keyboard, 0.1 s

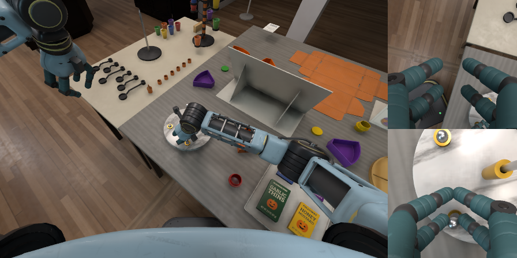R -43 593 352, -20 94 28, 81 0 58, 0, tips 19 -5 130, 19 8 130, -19 15 131, -19 -12 131. L -327 317 350, -31 94 14, 42 0 91, 21, tips 19 19 131, 19 -18 131, -19 -19 131, -19 19 131. Base. Head 0 57. Camera 657, 0 84 54, 100 0 0

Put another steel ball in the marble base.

-
